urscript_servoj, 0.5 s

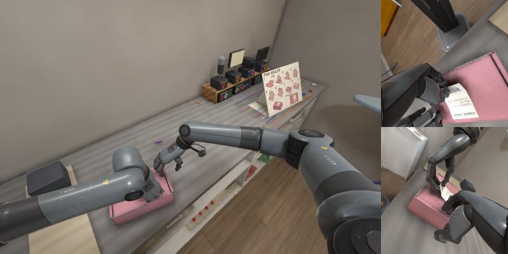R joints 55 49 -66 91 107 -52 -59, 547 -56 885, 1 10 -100, -8 99 10, 52, tips 17 13 123, 27 81 125, 6 81 124, -16 81 121. L joints 54 48 -73 121 59 -73 -75, 484 41 909, 65 6 -76, 67 42 61, 0, tips 20 -47 121, 25 -58 122, 6 -66 124, -15 -70 121. Torso joints 711. Base. Camera 129 -25 1476, 73 -22 -65, -29 -96 0
servoj([0.9574, 0.8561, -1.1468, 1.5933, 1.8630, -0.9085, -1.0212]) # right
rq_move(118) # right
set_thumb([0.017, 0.013, 0.123]) # right
set_index([0.027, 0.081, 0.125]) # right
set_middle([0.006, 0.081, 0.124]) # right
set_ring([-0.016, 0.081, 0.121]) # right
servoj([0.9473, 0.8428, -1.2779, 2.1124, 1.0374, -1.2676, -1.3066]) # left
rq_move(255) # left
set_thumb([0.020, -0.047, 0.121]) # left
set_index([0.025, -0.058, 0.122]) # left
set_middle([0.006, -0.066, 0.124]) # left
set_ring([-0.015, -0.070, 0.121]) # left
set_torso([0.711])
set_base([0.000, 0.000, 0.0000])

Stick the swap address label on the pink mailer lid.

servoj([0.9929, 0.8523, -1.1702, 1.6081, 1.8315, -0.9320, -0.9506]) # right
rq_move(108) # right
set_middle([0.006, 0.088, 0.127]) # right
set_ring([-0.016, 0.082, 0.121]) # right
servoj([0.9472, 0.8448, -1.2764, 2.1144, 1.0388, -1.2672, -1.3076]) # left
set_thumb([0.023, -0.059, 0.115]) # left
set_index([0.023, -0.050, 0.118]) # left
set_ring([-0.014, -0.070, 0.121]) # left
set_base([0.000, 0.000, -0.0003])
